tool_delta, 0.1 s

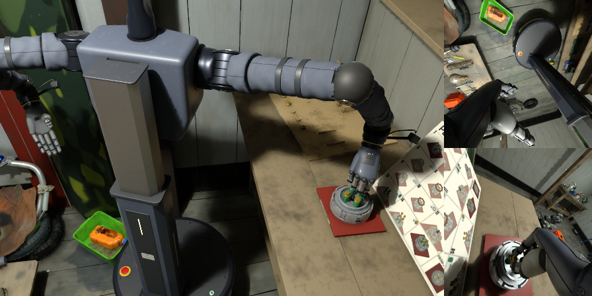R 421 899 766, 1 100 0, -40 1 -92, 4, tips 15 31 125, 16 56 127, 6 43 74, -10 40 66, -22 39 60. L -582 886 992, 59 9 -80, 10 -99 -4, 96, tips 15 12 123, 21 -106 124, 4 -106 125, -13 -107 122, -28 -104 102. Base. Camera 1798, 0 69 73, 100 1 0

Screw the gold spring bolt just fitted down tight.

R500499501500499553496t501510498i501494497m500500498r500500497l501500498 L500500500 B500500500
